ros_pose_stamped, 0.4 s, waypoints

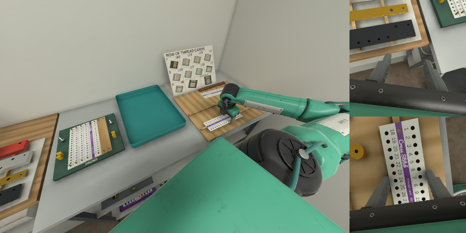R 287 -606 831, -7 -34 -94, -98 21 0, 67. L 467 433 933, 50 -35 -79, -57 -82 0, 60. Base. Head -39 46. Camera 114 -51 1345, 53 -44 -72, -63 -77 0
right_pose: {position: {x: 0.2867, y: -0.6056, z: 0.8312}, orientation: {x: 0.619, y: -0.765, z: 0.112, w: 0.137}}
right_gripper: {position: 0.0672}
left_pose: {position: {x: 0.4674, y: 0.4326, z: 0.9325}, orientation: {x: 0.903, y: -0.282, z: 0.309, w: 0.097}}
left_gripper: {position: 0.0600}
base: {forward: 0.0000, left: 0.0000, turn_left: 0.000}
head: {pan: -0.686, tilt: 0.809}

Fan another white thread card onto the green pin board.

right_pose: {position: {x: 0.2861, y: -0.6067, z: 0.8320}, orientation: {x: 0.617, y: -0.763, z: 0.122, w: 0.146}}
right_gripper: {position: 0.0584}
left_pose: {position: {x: 0.4672, y: 0.4325, z: 0.9328}, orientation: {x: 0.903, y: -0.282, z: 0.310, w: 0.098}}
base: {forward: 0.0000, left: 0.0002, turn_left: 0.000}
